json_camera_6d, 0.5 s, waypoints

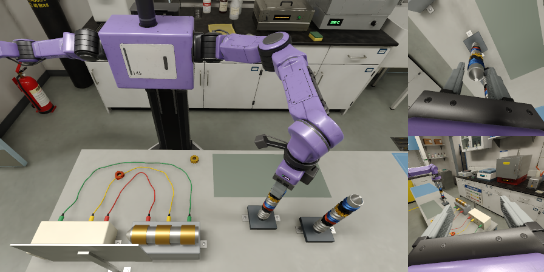R -713 -158 516, 74 56 -37, -66 51 -56, 94. L 206 130 559, -1 64 77, 65 -58 49, 45. Base. Camera 1562, 1 -64 -76
{"right": {"position": [-0.713, -0.158, 0.516], "rotation": [0.127, -0.657, -0.743, -0.655, 0.507, -0.561], "gripper": 0.094}, "left": {"position": [0.206, 0.130, 0.559], "rotation": [-0.761, -0.502, 0.410, 0.648, -0.580, 0.494], "gripper": 0.045}, "base": [0.000, 0.000, 0.000]}

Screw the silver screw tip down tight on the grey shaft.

{"right": {"position": [-0.713, -0.158, 0.516], "rotation": [0.127, -0.657, -0.743, -0.655, 0.506, -0.561], "gripper": 0.094}, "left": {"position": [0.206, 0.130, 0.560], "rotation": [-0.997, 0.051, -0.060, -0.077, -0.766, 0.638], "gripper": 0.045}, "base": [0.000, 0.000, 0.000]}
